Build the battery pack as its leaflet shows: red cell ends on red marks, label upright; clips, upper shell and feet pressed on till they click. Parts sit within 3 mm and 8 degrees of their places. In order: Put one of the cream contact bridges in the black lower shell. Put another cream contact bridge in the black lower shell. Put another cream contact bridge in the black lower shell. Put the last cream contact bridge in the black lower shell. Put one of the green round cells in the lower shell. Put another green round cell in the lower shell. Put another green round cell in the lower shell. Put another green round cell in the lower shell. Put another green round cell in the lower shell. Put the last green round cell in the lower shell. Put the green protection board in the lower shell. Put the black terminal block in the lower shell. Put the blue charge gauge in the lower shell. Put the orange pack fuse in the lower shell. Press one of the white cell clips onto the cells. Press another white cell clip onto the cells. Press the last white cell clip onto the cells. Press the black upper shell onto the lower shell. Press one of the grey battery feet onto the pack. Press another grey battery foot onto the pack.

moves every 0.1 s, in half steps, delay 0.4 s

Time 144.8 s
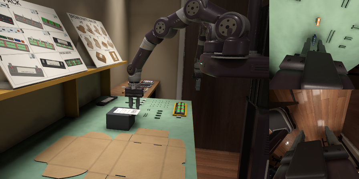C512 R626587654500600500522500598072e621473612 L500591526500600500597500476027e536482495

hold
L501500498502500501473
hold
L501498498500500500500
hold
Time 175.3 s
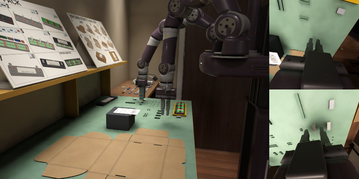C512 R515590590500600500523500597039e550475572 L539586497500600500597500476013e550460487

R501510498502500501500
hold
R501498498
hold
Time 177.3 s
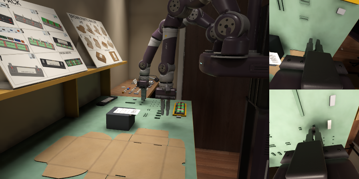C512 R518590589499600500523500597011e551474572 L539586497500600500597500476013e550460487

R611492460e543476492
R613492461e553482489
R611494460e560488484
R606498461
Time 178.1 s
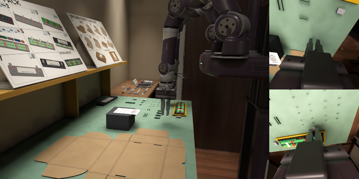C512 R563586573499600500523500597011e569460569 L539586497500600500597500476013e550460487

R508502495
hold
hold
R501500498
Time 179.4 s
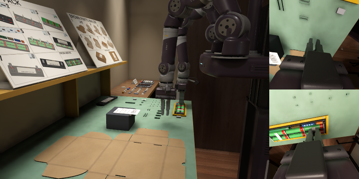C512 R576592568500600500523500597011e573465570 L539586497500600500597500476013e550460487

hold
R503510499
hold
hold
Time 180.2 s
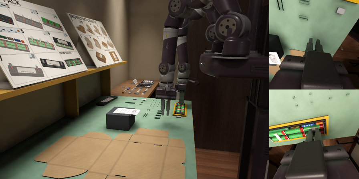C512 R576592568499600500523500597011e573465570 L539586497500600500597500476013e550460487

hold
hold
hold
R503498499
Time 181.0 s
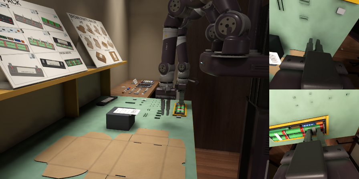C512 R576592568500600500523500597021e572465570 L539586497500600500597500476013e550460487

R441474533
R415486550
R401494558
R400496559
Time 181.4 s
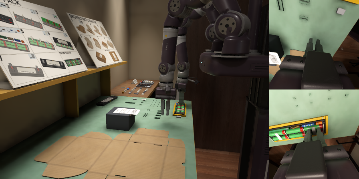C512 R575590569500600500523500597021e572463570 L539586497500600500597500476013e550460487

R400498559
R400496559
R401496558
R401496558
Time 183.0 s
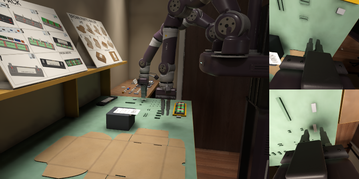C512 R518590602500600500523500597039e554477579 L539586497500600500597500476013e550460487

R501510498
hold
hold
R501498498500500500467
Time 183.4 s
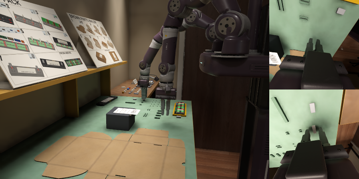C512 R519593603500600500524500597033e554480580 L539586497500600500597500476013e550460487

hold
hold
hold
hold
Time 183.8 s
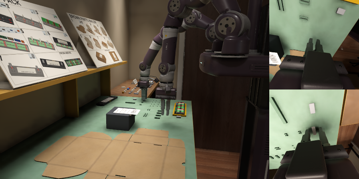C512 R519595603500600500524500597033e554482580 L539586497500600500597500476013e550460487

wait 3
R502494497
R508478491
R516462482
R543464456
R549478450
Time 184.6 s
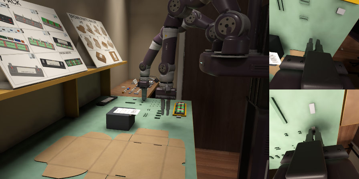C512 R519595603500600500524500597011e554482580 L539586497500600500597500476013e550460487

R531492470
R510498492
hold
hold
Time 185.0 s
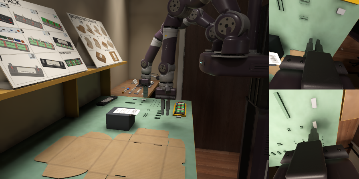C512 R523590599500600500524500597000e555474578 L539586497500600500597500476013e550460487

hold
R484494514500500500539
R464494529500498500500
R459502533
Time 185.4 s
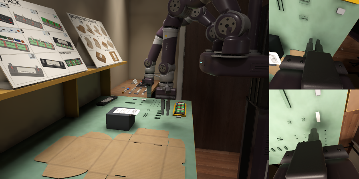C512 R526589596500600500524500597000e556471576 L539586497500600500597500476013e550460487

R469512525
R484508514502500501500
hold
hold
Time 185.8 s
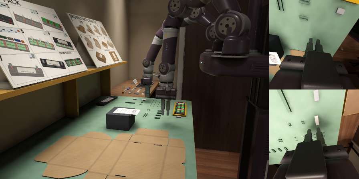C512 R523588599500600500524500597034e555473578 L539585497500600500597500476013e550460487

R502498497
R501500498500500500494
R501508498
R503518499
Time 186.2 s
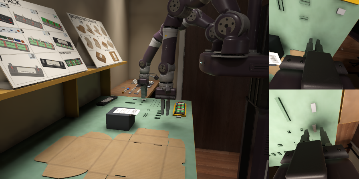C512 R518590602500600500523500597039e554477579 L539586497500600500597500476013e550460487

R503520499502502501500
R503518499
R500508500
R501502498
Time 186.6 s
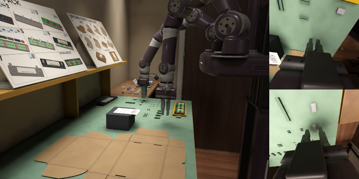C512 R518591602500600500523500597033e554478579 L539586497500600500597500476013e550460487

hold
R501498498499500502467
hold
hold
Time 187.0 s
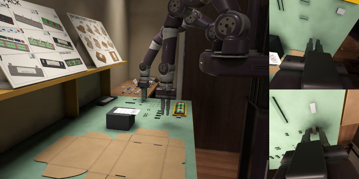C512 R519595603500600500524500597033e553482579 L539586497500600500597500476013e550460487

hold
hold
hold
hold
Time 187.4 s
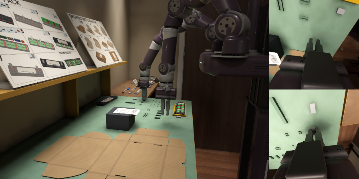C512 R519595603499600500524500597011e554482580 L539586497500600500597500476013e550460487

hold
R502494497
R508478491
R519462481
R544464457
R567476433
R580488420
R584492418
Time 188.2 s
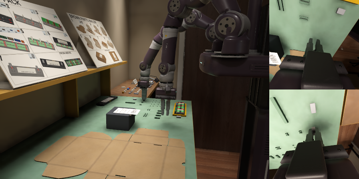C512 R519594602499600500524500597011e554480579 L539586497500600500597500476013e550460487

R584494418
R584494418
R584496418
R584496418499498497500e525482457
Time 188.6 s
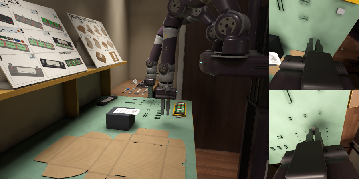C512 R531588591499600501524500597011e558468574 L539586497500600500597500476013e550460487

R584496418
R582496420
R578498424500500500500
R570502431
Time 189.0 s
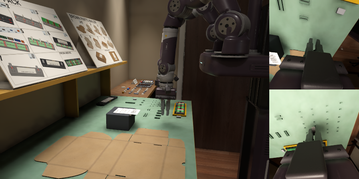C512 R548587574499600500524500597011e562462567 L539586497500600500597500476013e550460487

R552508448e478514474 Le501500498
R533514467
R515512484
hold
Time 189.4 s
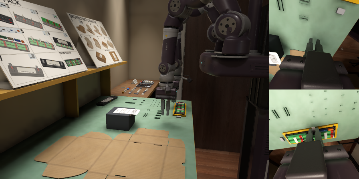C512 R564586558500600501524499597011e566459557 L539586497500600500597500476013e550460487

hold
hold
hold
hold
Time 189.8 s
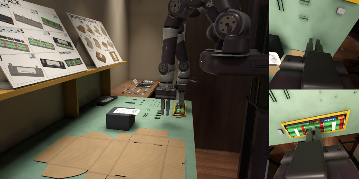C512 R572589551500600501523500597011e563462553 L539586497500600500597500476013e550460487

R502504501
R502512504
R503516502
R502518501
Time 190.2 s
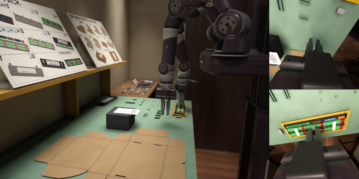C512 R572589551499600500523500597011e563462553 L539586497500600500597500476013e550460487

R501516498
R501514498500500500500
hold
hold
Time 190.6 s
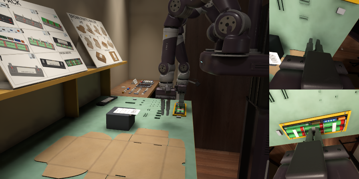C512 R572591551500600500523500597011e563465554 L539586497500600500597500476013e550460487

R501510498
hold
hold
hold
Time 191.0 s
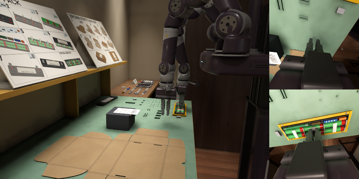C512 R572592551499600501523500597011e562466554 L539586497500600500597500476013e550460487

hold
R501504498
R501496498
hold
R501496498500500500510
hold
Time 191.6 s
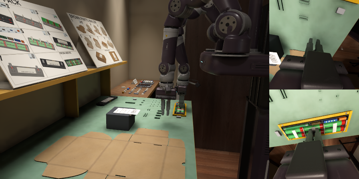C512 R572592551500600500523500597011e562466554 L539586497500600500597500476013e550460487

hold
hold
hold
hold
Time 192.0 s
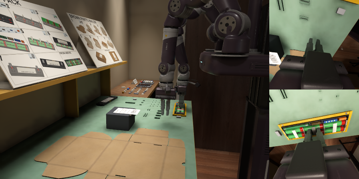C512 R572592551500600500523500597021e562465554 L539586497500600500597500476013e550460486

R500496500500498500500 L500498496
R489484502501496503500 L498492484
R471472508500490507479 L495486471
R440474519503482514500 L492482457
R414484530503472521500 L490480449
R401492536505466525500 L490482456
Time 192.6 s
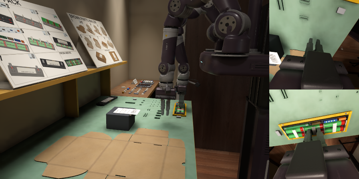C512 R572591551500600500522500597021e562465554 L538585497500600500597500476013e550460486

R398498537507464526500 L493488470
R397500538510464525500 L498492484
R399502539512462526500
R400500540513460528500
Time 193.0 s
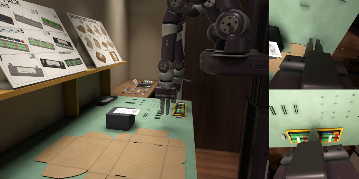C512 R558587556488599500507501600000e563460556 L537582488500600500597500475013e548456481

R400500540514458526500
R399500539517456525500
R400500540519456526500
R400498540522454526500
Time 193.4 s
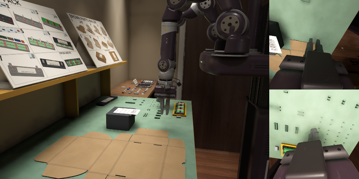C512 R536588564470595501481493598000e561463560 L536580485500600500597500476013e547455478

R400496540524454525500
R400496540527454525500
R400494540530454527500 L501500498
R400492540533454526500
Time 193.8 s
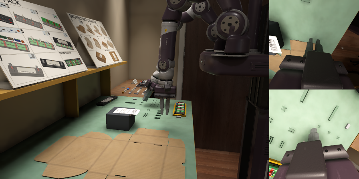C512 R515588573454589499454476586000e558469565 L536580485500600500597500476013e547455478

R400492540536454525500
R402490542540454526500
R404488543545456526500
R409486539543462525500
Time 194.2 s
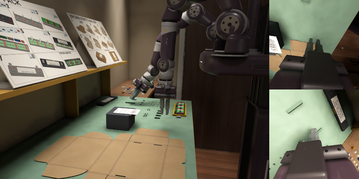C512 R494588581439579498435452559000e555477570 L536581485500600500597500476013e547455478

R417488532540468523500
R439496520528480516500
R461506508516492508500
R480506501507498504500
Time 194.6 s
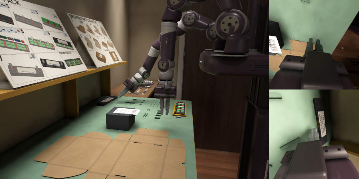C512 R473587590427568497433429520000e551489573 L536581485500600500597500476013e547455478

hold
hold
hold
R491510499
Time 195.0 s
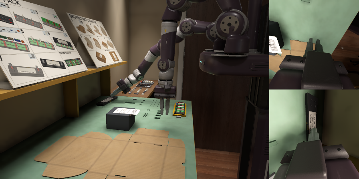C512 R461587594422562498438422498000e549500574 L536581485500600500597500476013e547455478

R470530502
R467540503
R483534501
R497522501
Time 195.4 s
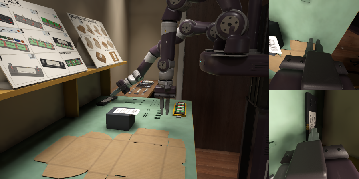C512 R460587594421561498439421498000e549502574 L536581485500600500597500476013e547455478

R507520497
R507514493
R507514485
R507514478
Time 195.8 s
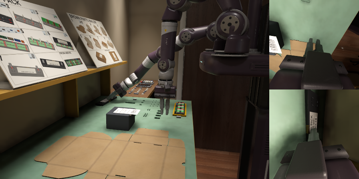C512 R455593595420560498440420498000e548512573 L536580485500600500597500476013e547455478

R508514472
R510512470
R510512470
R508512469
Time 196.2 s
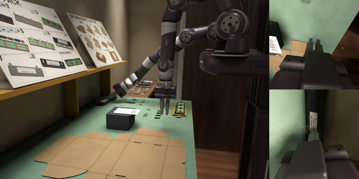C512 R454593595420560498440420498000e548513573 L536581485500600500597500476013e547455478

R509512468
R510510466
R509510463
R509512460
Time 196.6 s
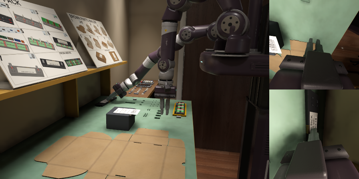C512 R455593591420560499440420498000e548512571 L536581485500600500597500476013e547455478

R507512459
R508512458
R509510453
R508510450
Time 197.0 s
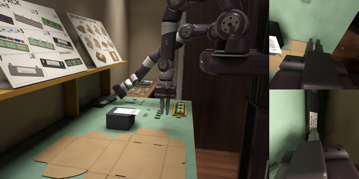C512 R455593585420560499440420498000e548510567 L536581485500600500597500476013e547455478

R507512448
R509512446
R510510444
R510510444
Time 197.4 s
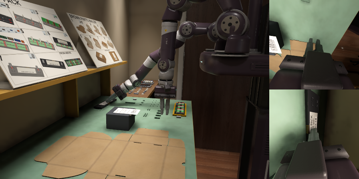C512 R456593577420560499440420498000e549510563 L536581485500600500597500476013e547455478

R508510443
R507512441
R510512440
R510510440
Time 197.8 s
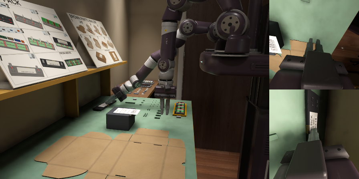C512 R456593567420560499440420498000e551510557 L536581485500600500597500476013e547455478

R510510440
R507510441
R505510441
R506508442
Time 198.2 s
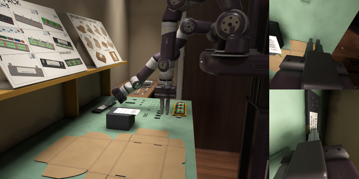C512 R457593556420560499440420498000e554512550 L536581485500600500597500476013e547455478

R508508443
R510510444
R509510446498498496500
R513510451
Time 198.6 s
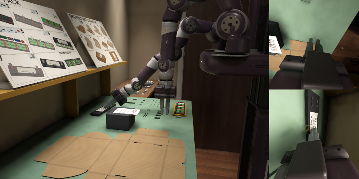C512 R457593546420560499440420498000e554511544 L536581485500600500597500476013e547455478

R521510456
R528512463
R531512467
R530512472
